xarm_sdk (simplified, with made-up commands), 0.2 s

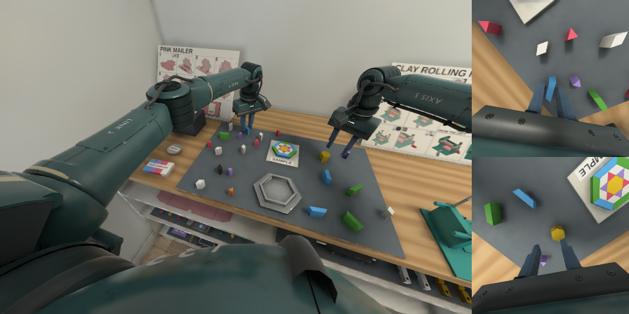R 584 -163 75, 0 0 -100, 46 89 0, 39. L 652 168 42, 4 3 -100, -72 69 -1, 24. Base. Camera 106 27 418, 67 23 -70, 33 -95 0
right.set_servo_cartesian([584.4, -162.6, 75.2, 180.0, 0.0, 152.3])
right.set_gripper_position(301)
left.set_servo_cartesian([652.2, 167.8, 41.9, -179.6, 2.5, -133.9])
left.set_gripper_position(182)
base.move(0.0, 0.0, 0.0)

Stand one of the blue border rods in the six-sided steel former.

right.set_servo_cartesian([584.4, -162.6, 75.1, 180.0, 0.0, 152.3])
left.set_servo_cartesian([652.2, 167.6, 41.8, -179.6, 2.5, -134.0])
left.set_gripper_position(73)
